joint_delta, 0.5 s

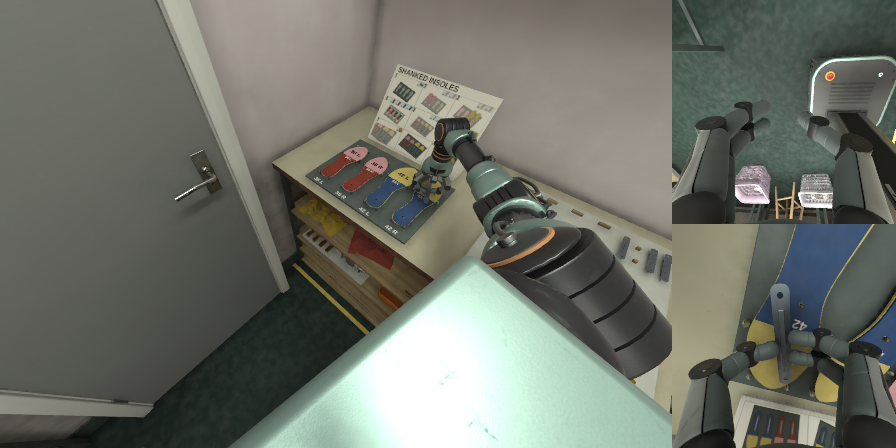R joints 23 54 52 48 -89 -64, 435 -676 883, 0 0 -100, 83 56 0, 9, tips 0 -14 129, 12 13 131, -12 13 131. L joints -38 9 128 0 -92 89, 207 289 774, -3 13 -99, -11 -99 -12, 30, tips 0 24 145, 12 -23 147, -12 -23 147. Torso joints 758. Base. Head -36 52. Camera 112 -47 1512, 50 -36 -79, -59 -81 0

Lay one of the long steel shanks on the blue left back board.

R540450518442472611491t500502499i500499499m500499499 L501501499501500500500t500500500i500500500m500500500 B500500500
